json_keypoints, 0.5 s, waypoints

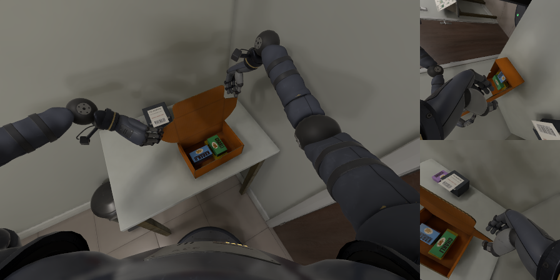R 670 -75 242, -31 4 -95, 79 57 -23, 24, tips 15 27 124, 21 66 125, 4 66 125, -12 67 122, -27 69 109. L 483 220 211, 63 -38 -68, 66 72 21, 24, tips 15 -27 124, 21 -66 125, 4 -67 126, -13 -67 122, -28 -69 109. Base. Head 2 57. Camera 120 3 739, 54 1 -84, 3 -100 0
{"right": {"points": [707.5, -80.3, 355.6, 652.9, -87.8, 246.7, 687.7, -62.7, 236.5], "thumb": [15.1, 27.3, 124.0], "index": [21.0, 66.3, 125.2], "middle": [4.0, 66.4, 125.2], "ring": [-12.4, 67.1, 121.8], "little": [-27.3, 69.2, 109.3]}, "left": {"points": [406.8, 265.1, 292.5, 497.1, 235.4, 216.1, 468.2, 203.8, 206.8], "thumb": [14.9, -27.4, 124.5], "index": [21.3, -65.8, 125.2], "middle": [3.7, -66.5, 125.6], "ring": [-12.8, -66.6, 121.7], "little": [-27.6, -69.0, 109.3]}, "base": [0.0, 0.0, 0.000], "head": [0.028, 1.001]}

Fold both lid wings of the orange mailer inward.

{"right": {"points": [710.2, -78.5, 352.0, 654.4, -86.8, 243.7, 689.1, -61.7, 233.0], "thumb": [14.9, 27.0, 124.1], "middle": [4.1, 66.5, 125.2], "ring": [-12.5, 68.0, 121.7], "little": [-27.2, 69.0, 109.3]}, "left": {"points": [409.6, 266.5, 288.0, 499.7, 231.6, 213.5, 469.1, 201.2, 203.9], "thumb": [14.9, -27.2, 124.5], "index": [21.6, -66.2, 125.4], "middle": [3.7, -66.7, 125.7], "little": [-27.8, -69.0, 109.2]}, "base": [0.2, 0.0, 0.000]}
